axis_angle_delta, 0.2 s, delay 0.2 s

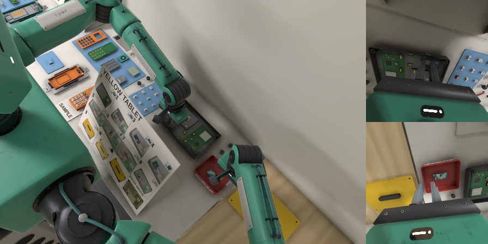R 477 -356 79, -1 0 -100, 0 100 0, 20. L 483 -58 52, -1 0 -100, 0 100 0, 11. Base. Camera 113 -391 948, 40 30 -87, 74 -66 11

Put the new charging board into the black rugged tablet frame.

right position: 0.0 0.1 0.0
left position: 0.1 0.1 -0.4; rotation: -0.95 -0.29 0.06 0.3; gripper: 0.0
base: 0.0 0.0 0.0
